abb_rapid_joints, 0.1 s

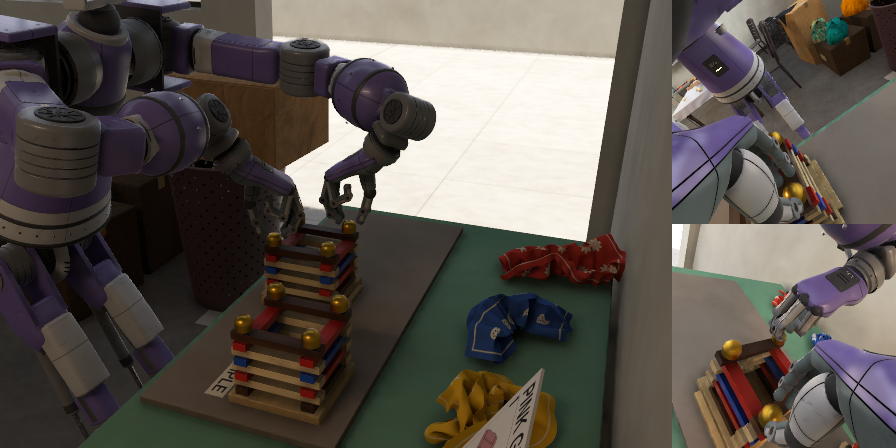R joints 109 42 -97 133 45 -69 70, 416 -27 154, 0 0 -100, 87 50 0, 23, tips 18 28 124, 23 67 126, 5 66 125, -10 43 56. L joints 110 8 -95 44 113 -113 -141, 516 78 155, 0 0 -100, 100 -1 0, 23, tips 17 -28 124, 24 -67 126, 5 -64 126, -10 -43 56. Torso joints 444. Base. Camera 922 -1007 634, -34 85 -39, 93 37 1
T_ROB_R: MoveAbsJ [109.1,41.7,-97.4,132.6,44.7,-69.2,69.9], vmax, fine, tool0;
T_ROB_R: g_MoveTo 23.4;
T_ROB_R: Set_thumb [17.9,28.1,124.3];
T_ROB_R: Set_index [23.3,66.8,125.7];
T_ROB_R: Set_middle [5.3,66.1,125.2];
T_ROB_R: Set_ring [-9.8,42.7,55.8];
T_ROB_L: MoveAbsJ [110.4,8.1,-95.0,44.4,113.5,-112.9,-140.7], vmax, fine, tool0;
T_ROB_L: g_MoveTo 22.8;
T_ROB_L: Set_thumb [17.0,-27.8,124.3];
T_ROB_L: Set_index [23.8,-67.1,126.1];
T_ROB_L: Set_middle [5.2,-64.1,125.6];
T_ROB_L: Set_ring [-9.9,-43.0,55.9];
Set_torso [444.0];
Set_base [0.0,0.0,0.0];

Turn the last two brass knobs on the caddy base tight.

T_ROB_R: MoveAbsJ [116.3,47.1,-95.4,134.0,54.7,-67.8,64.8], vmax, fine, tool0;
T_ROB_R: g_MoveTo 39.6;
T_ROB_R: Set_thumb [15.9,19.1,124.3];
T_ROB_R: Set_index [23.4,74.7,125.7];
T_ROB_R: Set_middle [6.3,74.2,125.2];
T_ROB_R: Set_ring [-9.8,40.7,61.8];
T_ROB_L: MoveAbsJ [115.4,13.9,-95.1,52.0,120.4,-112.8,-131.1], vmax, fine, tool0;
T_ROB_L: g_MoveTo 39.7;
T_ROB_L: Set_thumb [16.0,-18.8,124.3];
T_ROB_L: Set_index [23.8,-75.1,126.1];
T_ROB_L: Set_middle [6.2,-75.1,125.6];
T_ROB_L: Set_ring [-9.9,-41.0,61.9];
Set_base [-0.2,0.0,0.0];
